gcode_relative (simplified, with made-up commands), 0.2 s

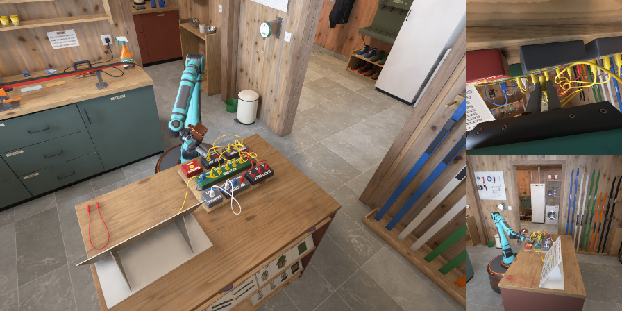R 462 57 89, 68 65 -35, -69 72 0, 12. Base. Camera 1442 -65 979, -71 20 -67, 23 97 4

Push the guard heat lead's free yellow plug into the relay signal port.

G91 G1 X0.2 Y-0.5 Z-4.6 A0.0 B0.0 C0.0 S0.0
